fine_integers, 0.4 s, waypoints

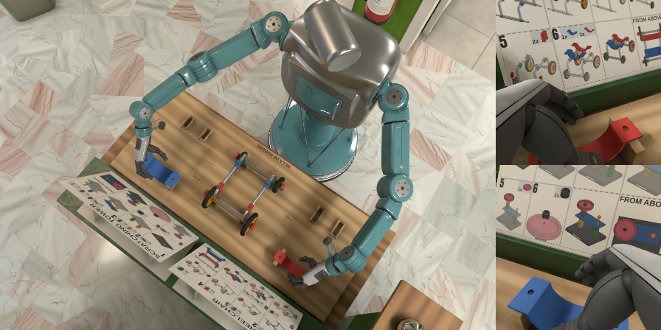R 718 -334 89, 0 58 -81, 100 0 0, 75, tips 15 2 125, 21 92 126, 4 92 125. L 719 298 90, 0 -59 -81, -100 0 0, 53, tips 15 -13 124, 21 -81 125, 4 -81 125. Base. Camera 989 269 1808, -26 -18 -95, -59 81 1
71823,-33414,8872,-18694,-18574,-5977,7479,1474,212,12466,2131,9218,12567,401,9164,12540,71881,29812,9034,18635,-18573,6094,5305,1506,-1315,12420,2068,-8105,12545,437,-8135,12522,0,0,0

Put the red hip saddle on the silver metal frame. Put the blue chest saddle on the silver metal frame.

71814,-29886,4078,-18630,-18542,-6065,7497,1488,160,12474,2131,9200,12592,402,9184,12541,71828,26368,4119,18637,-18564,6098,5333,1520,-1327,12422,2069,-8126,12546,432,-8157,12516,-1,-2,0
